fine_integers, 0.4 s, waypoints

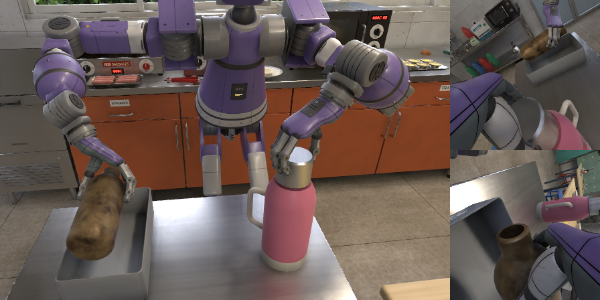R 428 -381 152, 59 -12 -80, -3 98 -17, 88, tips 15 -8 124, 21 95 125, 4 95 126, -12 94 122. L 521 40 274, 1 -1 -100, -26 97 -1, 66, tips 15 -8 124, 21 -89 125, 4 -89 125, -13 -83 121. Base. Camera 1068 -177 633, -86 11 -50, 13 99 0
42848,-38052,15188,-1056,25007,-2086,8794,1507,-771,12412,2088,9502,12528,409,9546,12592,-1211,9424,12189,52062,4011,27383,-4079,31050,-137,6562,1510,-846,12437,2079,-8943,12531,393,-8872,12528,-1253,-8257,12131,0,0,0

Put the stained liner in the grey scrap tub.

42828,-38028,15286,-1050,24955,-2090,7232,1223,2338,12715,2055,7514,12624,481,7669,12372,-1152,8910,12214,51949,4077,27011,-4093,31143,-94,5109,1591,-1742,12435,2080,-8337,12530,394,-8571,12527,-1254,-8232,12129,2,-19,0
